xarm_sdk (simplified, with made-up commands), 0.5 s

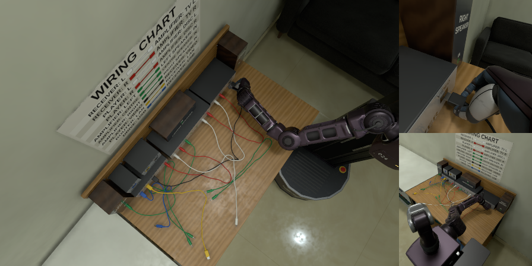R 107 -695 41, 2 -49 -87, -100 0 -2, 9, tips 13 24 104, 13 54 105, 6 37 54, -8 36 48, -19 35 44. Base. Camera 663 -504 1240, -19 -15 -97, -60 80 0
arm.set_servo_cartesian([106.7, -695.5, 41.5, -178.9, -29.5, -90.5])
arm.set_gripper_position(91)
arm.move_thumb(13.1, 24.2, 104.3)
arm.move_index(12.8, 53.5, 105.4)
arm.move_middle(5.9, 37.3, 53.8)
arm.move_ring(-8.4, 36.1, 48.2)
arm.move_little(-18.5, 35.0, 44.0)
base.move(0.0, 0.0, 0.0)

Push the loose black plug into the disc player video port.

arm.set_servo_cartesian([106.9, -701.8, 41.5, -178.9, -29.5, -90.5])
arm.set_gripper_position(0)
arm.move_thumb(13.7, 31.2, 102.5)
arm.move_index(13.9, 46.6, 103.4)
arm.move_middle(5.9, 37.3, 53.9)
arm.move_ring(-8.4, 36.1, 48.1)
arm.move_little(-18.3, 35.0, 44.1)
base.move(0.1, 0.1, 0.0)
